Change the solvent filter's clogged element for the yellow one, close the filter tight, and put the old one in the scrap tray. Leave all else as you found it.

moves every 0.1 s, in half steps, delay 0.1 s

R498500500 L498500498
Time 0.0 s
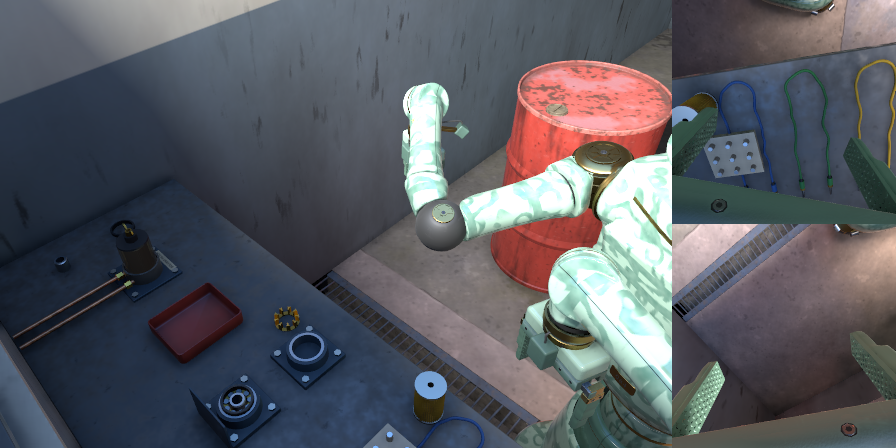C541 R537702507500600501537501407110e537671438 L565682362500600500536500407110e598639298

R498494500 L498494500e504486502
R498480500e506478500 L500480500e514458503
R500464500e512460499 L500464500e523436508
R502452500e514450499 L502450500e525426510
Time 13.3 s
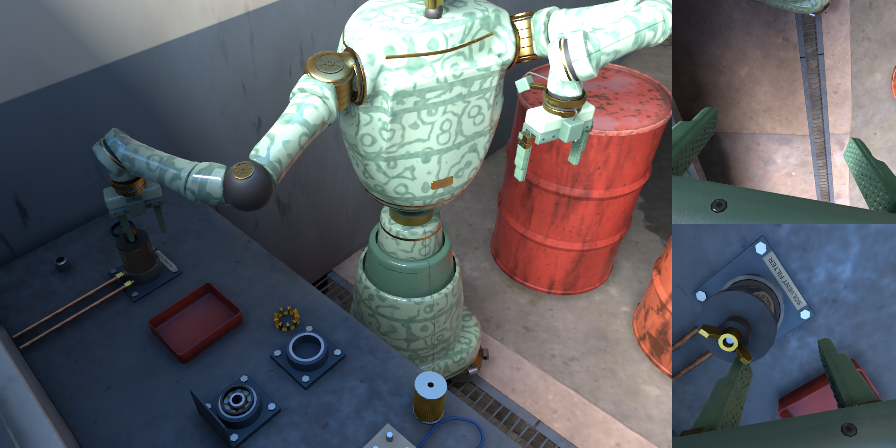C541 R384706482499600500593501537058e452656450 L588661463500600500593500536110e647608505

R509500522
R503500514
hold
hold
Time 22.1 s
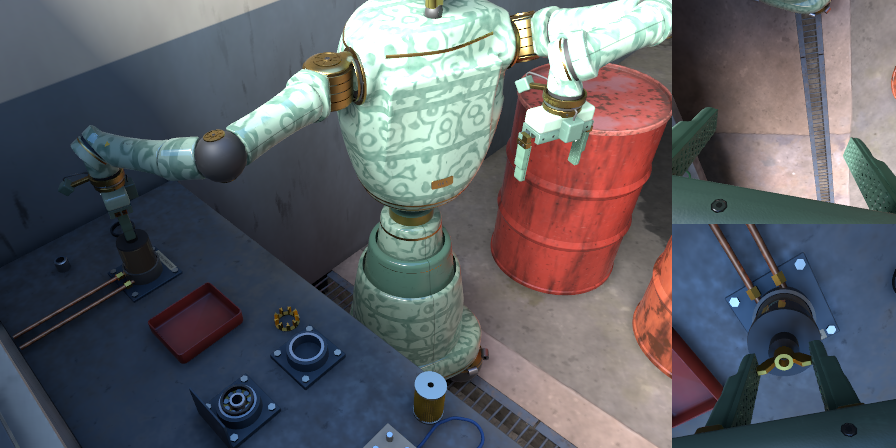C541 R372705484499600500444500583044e441643455 L588661463499600500593501536110e647608504

R500500497501416499500
R498498496501440499500
R498496496500468500500
R500492497
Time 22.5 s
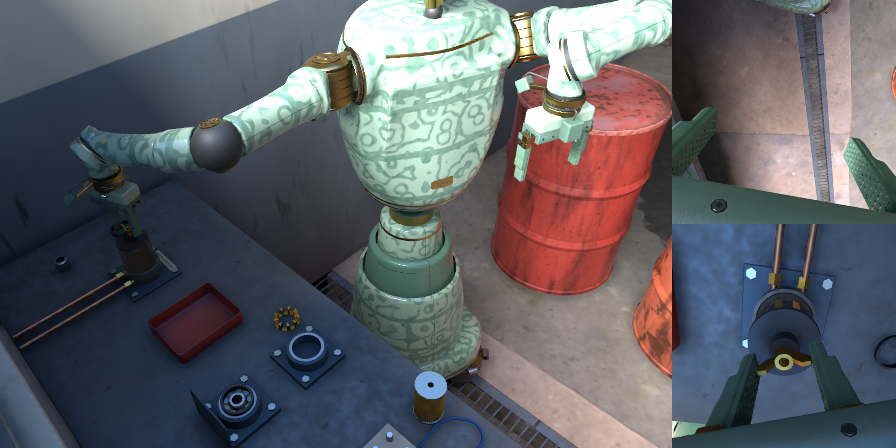C541 R372705484500600500409500541044e440638456 L588661463499600500593501535110e647608504

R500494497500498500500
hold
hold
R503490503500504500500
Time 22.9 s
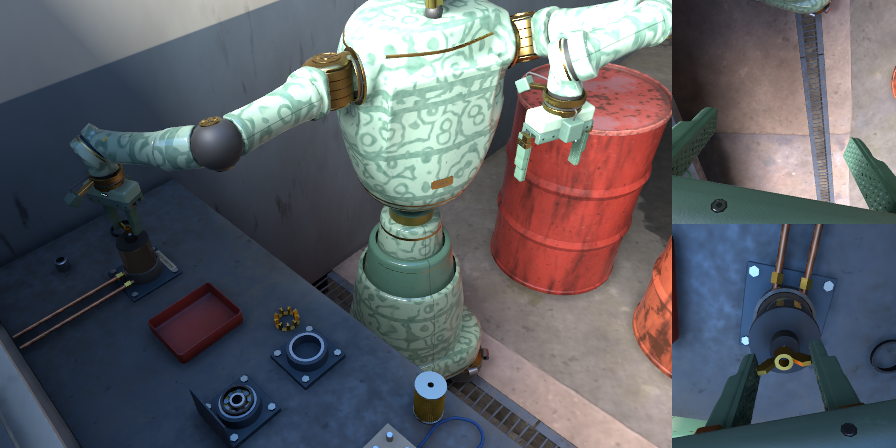C541 R372704484500600500408500539044e440637456 L589661463499600500593501536110e647608504

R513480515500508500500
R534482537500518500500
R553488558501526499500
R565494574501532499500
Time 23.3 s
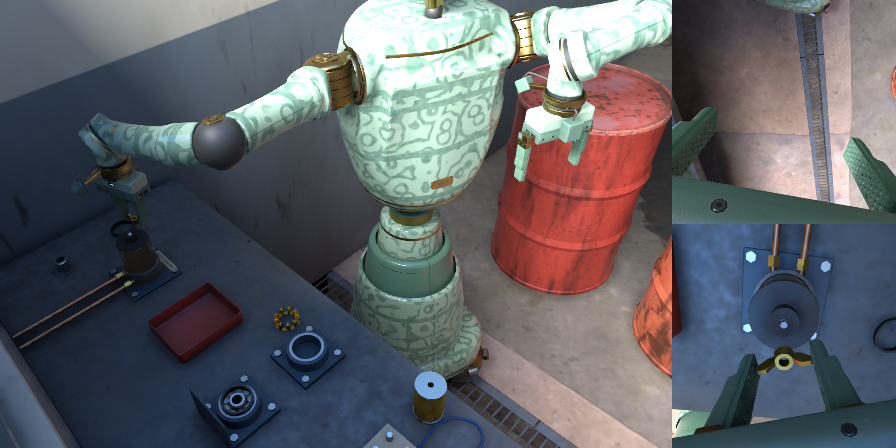C541 R377701490499600500412500547045e442635455 L588661463499600500593500536110e647608504

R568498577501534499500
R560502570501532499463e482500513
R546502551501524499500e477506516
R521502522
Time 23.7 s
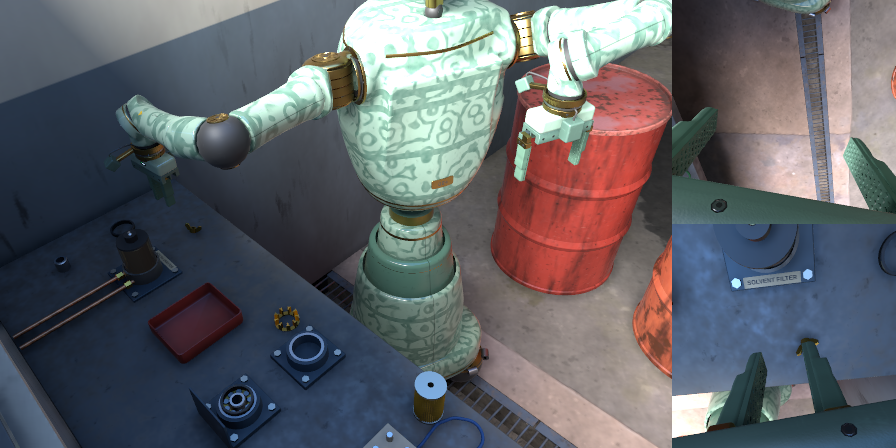C541 R390701506499600500425500566017e444634453 L589661463499600500593501536110e647608504

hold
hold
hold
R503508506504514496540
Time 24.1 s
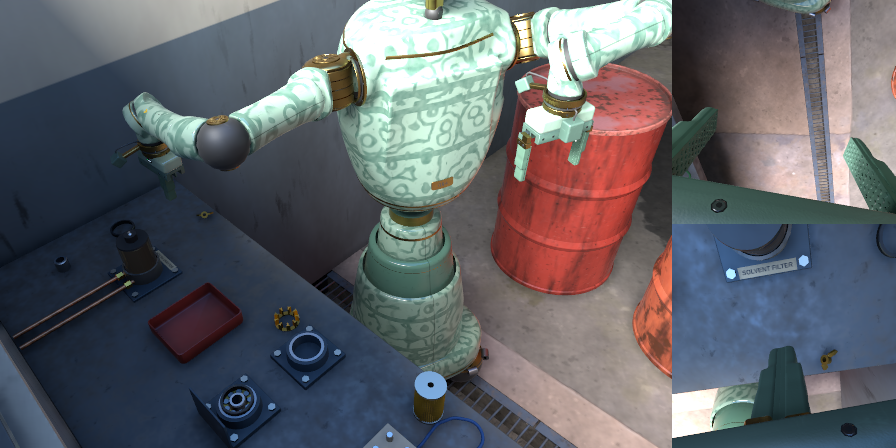C541 R392701508500600500427500568000e444635453 L588661463499600500593501536110e647608504

R505514513507528493540 L500498494
R505518515508534491540
R503518517507536490518 L498498496
R505518515507534490500
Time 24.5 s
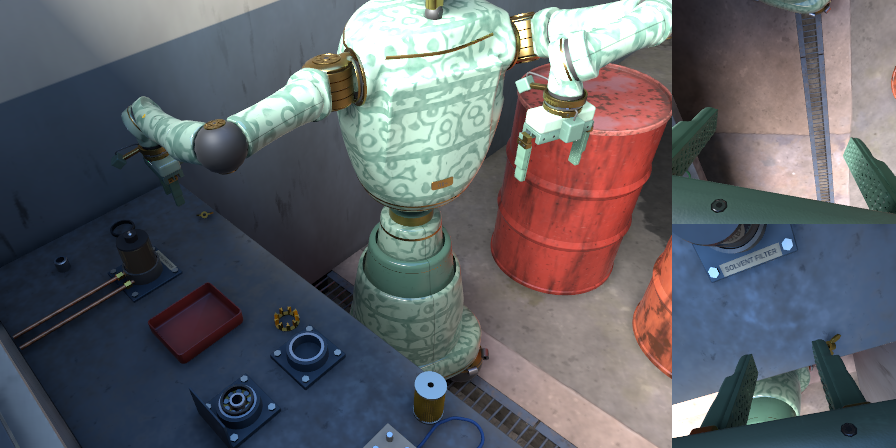C541 R393705511505600504442500581057e442637454 L589661463499600500593501536110e647608504

R506516517508534488500
R506516514505534488500
R506518514505534488500
R505518515505534488500
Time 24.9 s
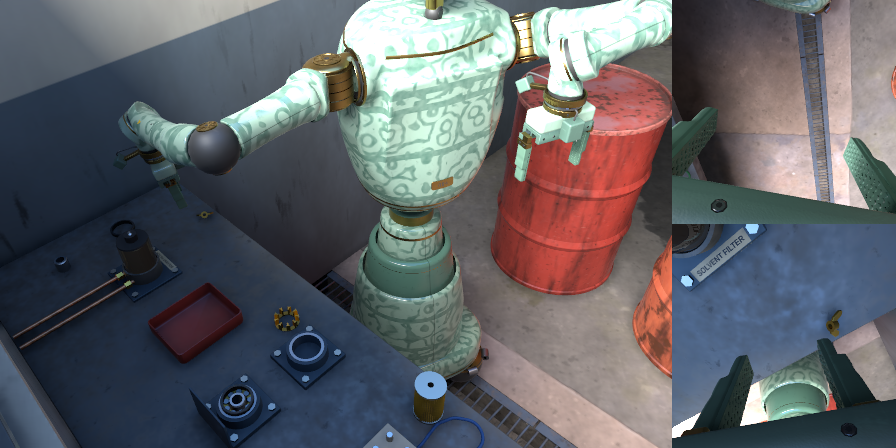C541 R395709515515599505465500594057e438640457 L589661463499600500593501536110e647609505

R505516513504534487500
R505516513501534487500
R505516513502534489500
R506516511502534489500
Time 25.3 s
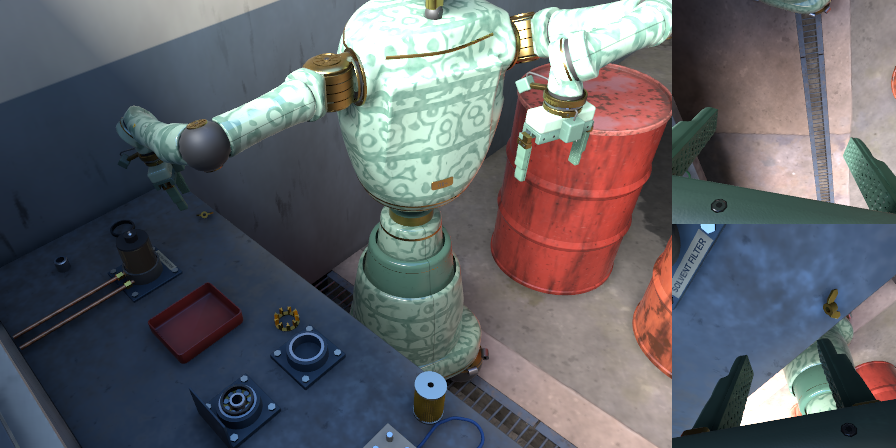C541 R396712519525597502490500599057e433641463 L589661463499600500593501536110e647609505

R506516511501534487500
R505516513498534487500
R505516513498534487500
R505516510497534489500
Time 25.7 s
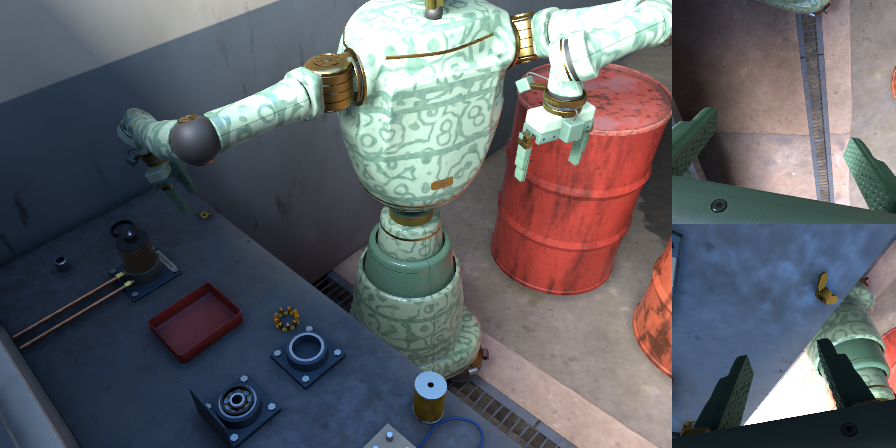C541 R397716522534594495515500599057e427642469 L589661463499600500593501536110e647609505

R505516510497534489500
R505516510497534489500
R503516511497534489500
R503516508494534489500
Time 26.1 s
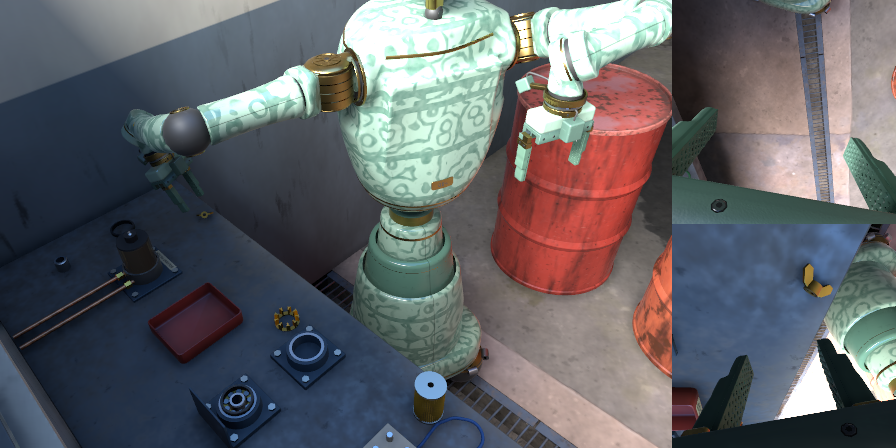C541 R398720525539590483540500592057e421643478 L589661463499600500593501536110e647609505

R503516508494534489500
R503516508493534490500
R502514510493534490500
R502514510493534490500
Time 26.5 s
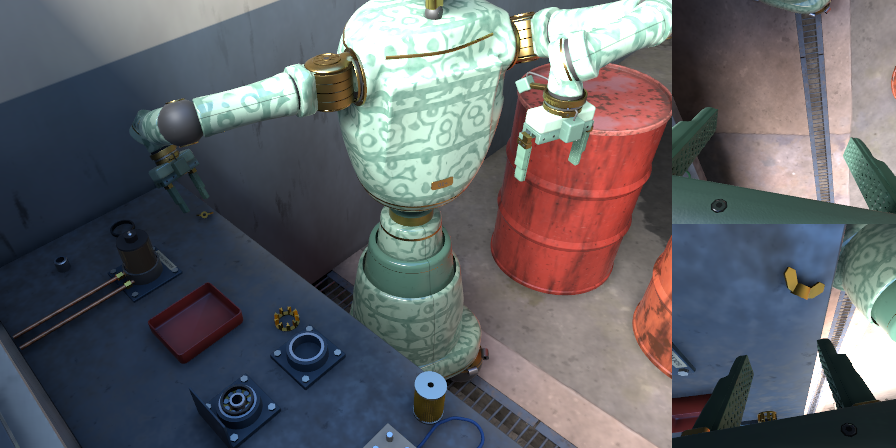C541 R399724528540586468562500578057e416643488 L589661463499600500593501536110e647609505

R502516510493534490500
R500516508491534492500
R500514508490534493500
R499514510490534493500
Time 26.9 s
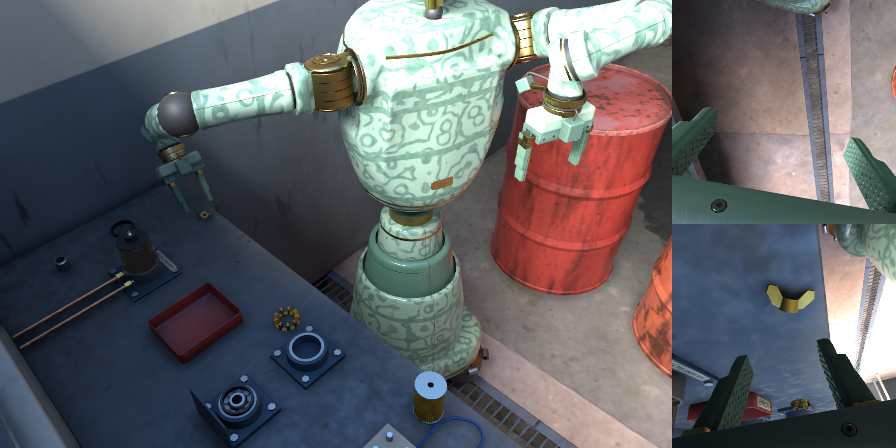C541 R399728531535581453580500560057e413645499 L589661463499600500593501536110e647609505

R499514510491534495500
R499514510490534496500
R499514510488534495500
R499514510488534495500
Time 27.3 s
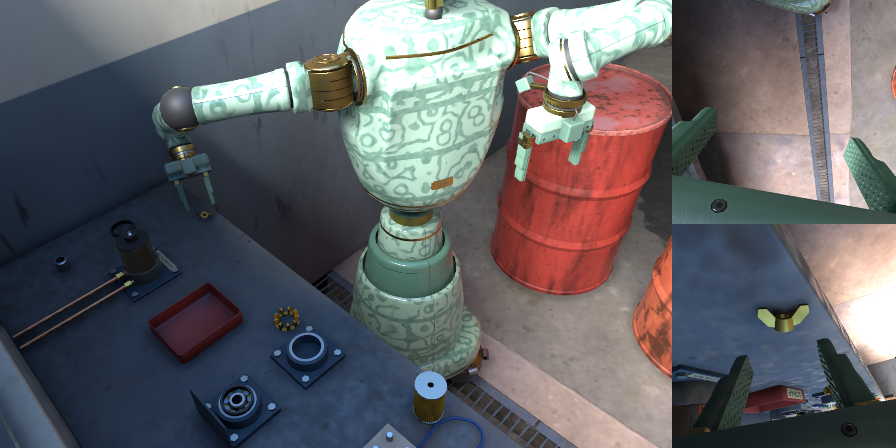C541 R399731534525575439593500538057e412647508 L589661463499600500593501536110e647609505

R497514509489532498500
R499508504493520499500
hold
R498498496
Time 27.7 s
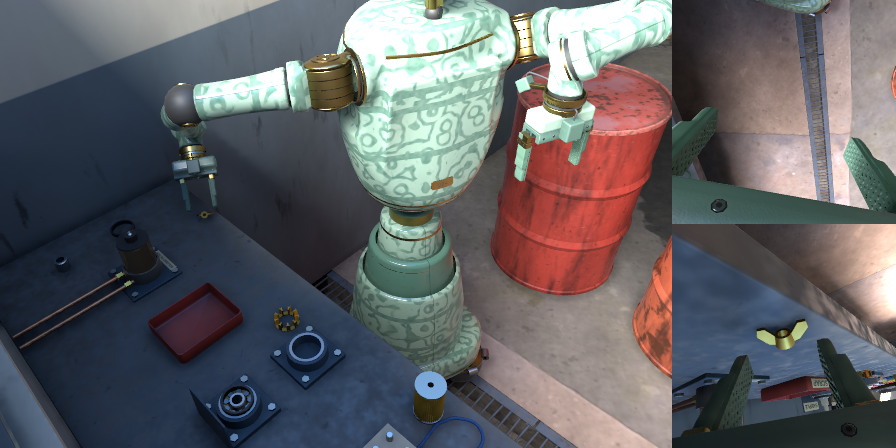C541 R399734536514570430598500520057e411649517 L589661464499600500593501536110e647609504

hold
R500500497
R503510494503500500500
R505520491
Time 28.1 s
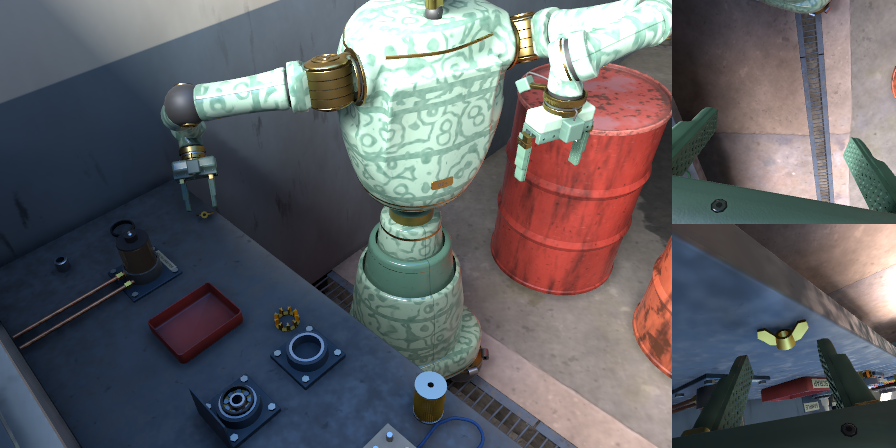C541 R399734536514570430598500520057e411649517 L589661463499600500593501536110e647609505

R504522490
R503518494
R500510497
hold
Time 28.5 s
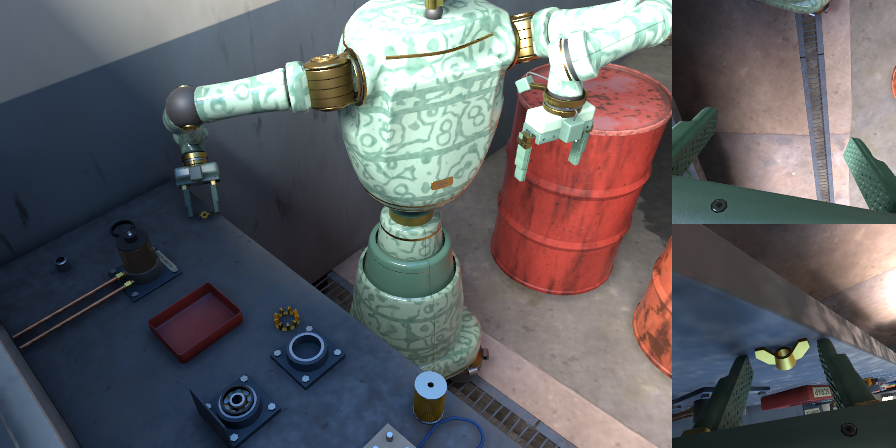C541 R400739535514571431598500520057e412651518 L589661463499600500593501535110e647609505

hold
R498500496501500501460
R498500496500500500460
R497500494500500500460
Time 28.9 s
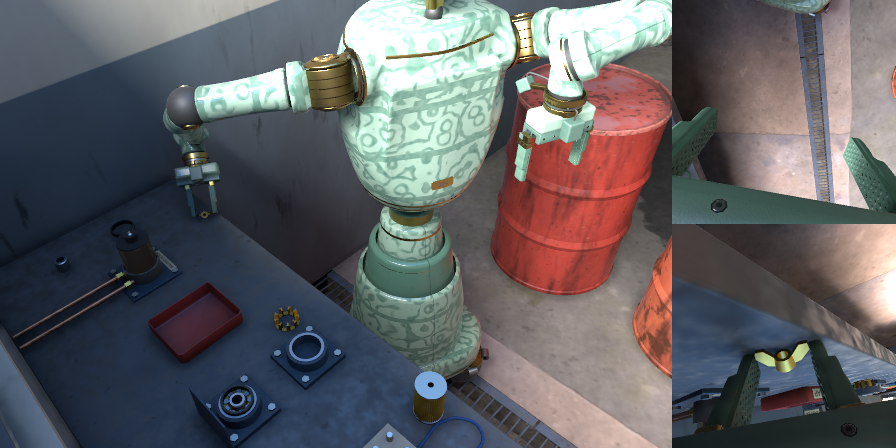C541 R400739535514571431598500520044e412651518 L589661463499600500593501536110e647609505

R500500494500502500490
R500500494501502501490
R500500494500500500490
hold
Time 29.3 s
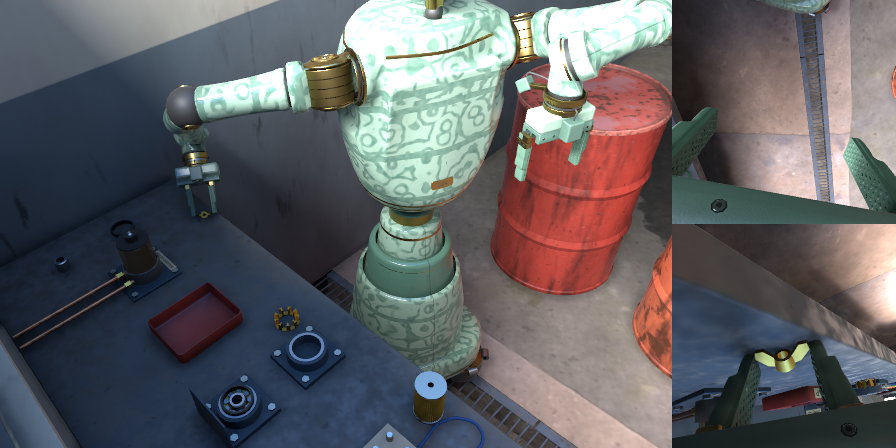C541 R400739535513571431598500519044e412651518 L589661463499600500593501535110e647609504

hold
hold
hold
R498496485516500504500
R496492475530500506500
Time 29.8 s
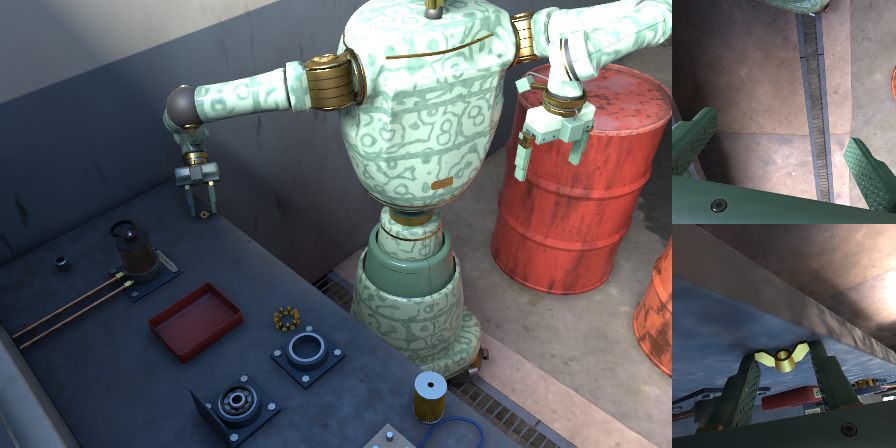C541 R400739535514572432598500519044e412651518 L589661464499600500593501535110e647609504

R496488469536500506500
R499488472534500504500
R498488476534498504500
R498488476534498507500
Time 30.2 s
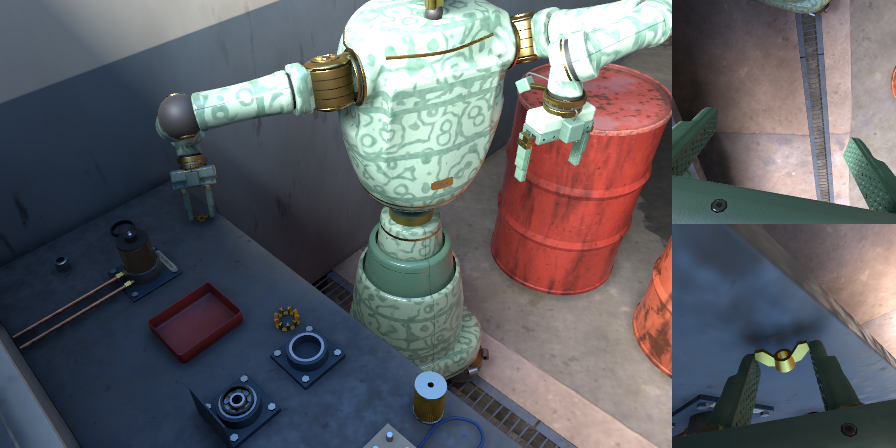C541 R399737530510587452598500519044e413646499 L589661463500600500593500536110e647609505

R496488475534500507500
R498490476536500506500
R496494477536500506500e528498447
R498500479534500507500e531502447
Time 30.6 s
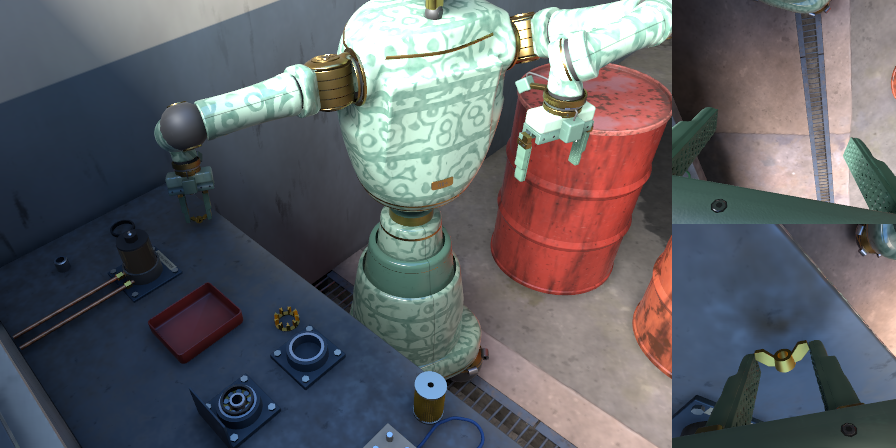C541 R398734525505597476598500520044e420641481 L589661463500600500593500536110e647608505

R498502479534500507500e532502451
R498500479534500504500e532506456
R496500480534500504500
R498502482534500507500
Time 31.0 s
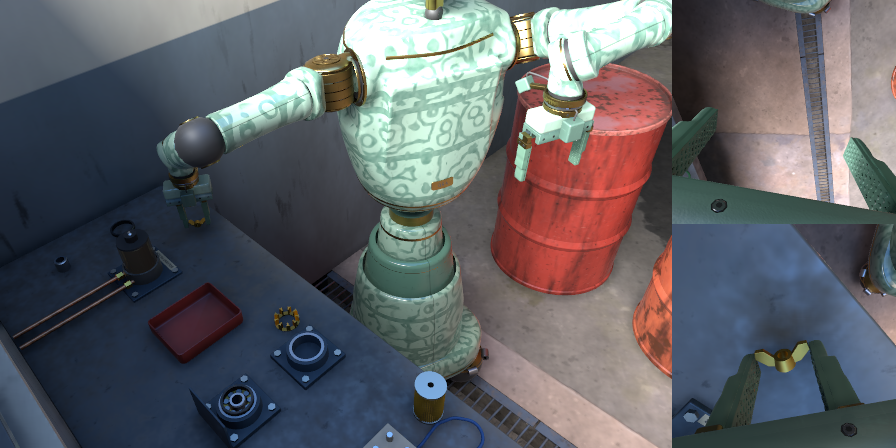C541 R398734521500600501598500520044e430642466 L589661463500600500593500536110e647609505

R497502483534500507500
R497500483536500506500
R497500483536500506500
R497500483536500506500
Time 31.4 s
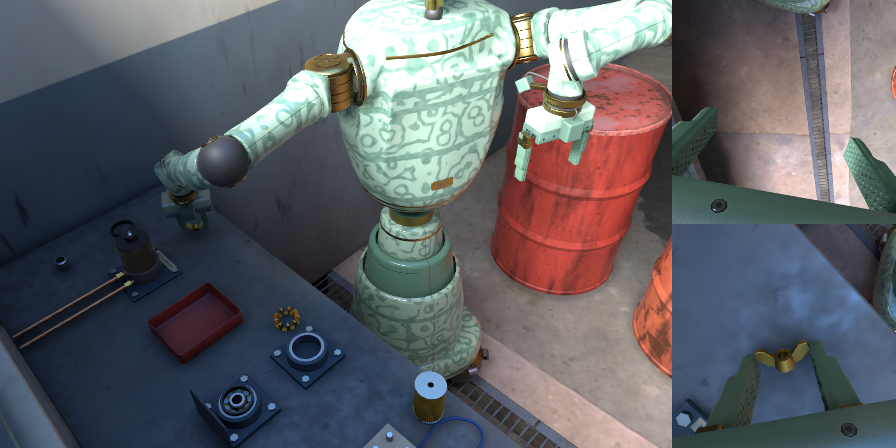C541 R397735518495596526598500520044e442645455 L589661463500600500593500536110e647609505

R497500483536500506500
R497500486534500507500
R497500489534500507500
R497500489533500506500
